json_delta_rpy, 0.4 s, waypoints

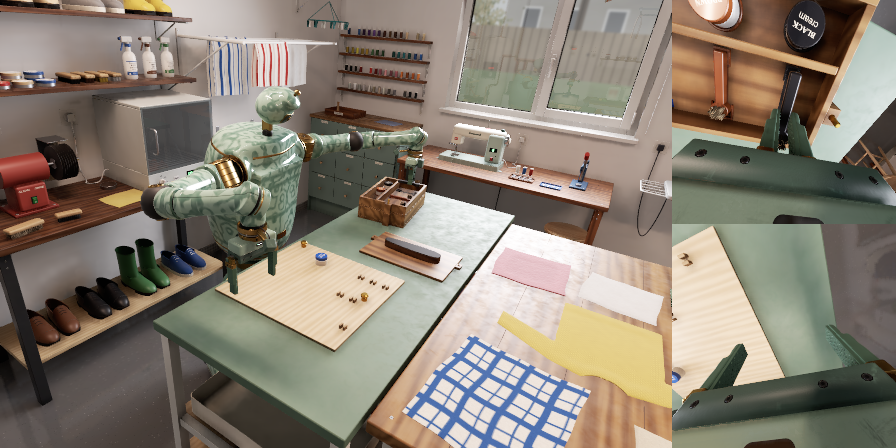R 432 -527 174, 1 0 -100, -21 -98 0, 110. L 459 608 120, 1 0 -100, -4 100 0, 13. Base. Camera 1003 -1244 757, -40 81 -42, 88 47 7

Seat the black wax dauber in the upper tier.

{"left": {"position": {"x": 1.5, "y": -1.5, "z": -8.3}, "rotation": {"roll": -0.2, "pitch": 0.0, "yaw": 0.0}, "grip": 0.06}, "base": {"forward": -0.1, "left": 0.3, "turn_left": 0.0}}
